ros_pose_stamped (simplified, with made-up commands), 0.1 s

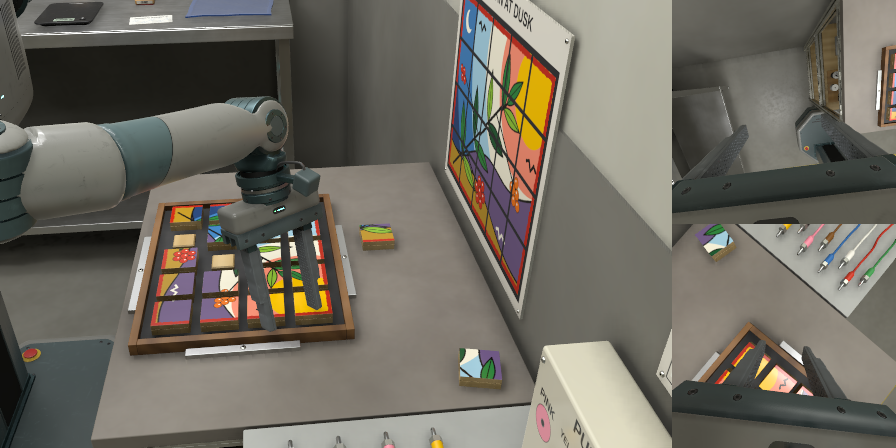R 577 -436 64, 13 -23 -96, -85 -53 1, 64. L 527 341 312, 0 0 -100, 0 -100 0, 128. Base. Camera 569 -1169 673, 8 84 -54, 100 -10 0
right_pose: {position: {x: 0.5773, y: -0.4360, z: 0.0640}, orientation: {x: 0.866, y: -0.481, z: 0.115, w: 0.067}}
right_gripper: {position: 0.0642}
left_pose: {position: {x: 0.5273, y: 0.3415, z: 0.3117}, orientation: {x: 1.000, y: 0.001, z: -0.001, w: 0.000}}
left_gripper: {position: 0.1280}
base: {forward: 0.0000, left: 0.0000, turn_left: 0.000}

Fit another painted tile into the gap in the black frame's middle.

right_pose: {position: {x: 0.6532, y: -0.4616, z: 0.0642}, orientation: {x: 0.916, y: -0.371, z: 0.138, w: 0.056}}
left_pose: {position: {x: 0.5274, y: 0.3414, z: 0.3114}, orientation: {x: 1.000, y: 0.001, z: -0.001, w: 0.001}}
